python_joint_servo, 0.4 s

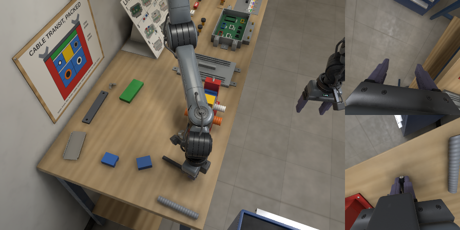R joints 13 1 18 66 17 -79 -65, 470 -385 18, 0 0 -100, 50 -86 0, 13. L joints 69 14 -103 70 -66 -13 -71, 489 81 120, 0 0 -100, -58 -81 0, 70. Torso joints 746. Base. Camera 767 -626 894, -51 27 -81, 47 88 0
right.servo_j([0.233, 0.018, 0.317, 1.152, 0.295, -1.373, -1.129])
right.gripper.move(0.013)
left.servo_j([1.208, 0.250, -1.795, 1.217, -1.156, -0.220, -1.231])
left.gripper.move(0.070)
torso.move(0.746)
base.move(0.000, 0.000, 0.000)

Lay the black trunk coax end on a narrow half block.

right.servo_j([0.097, 0.035, 0.184, 1.508, 0.351, -1.611, -1.096])
right.gripper.move(0.000)
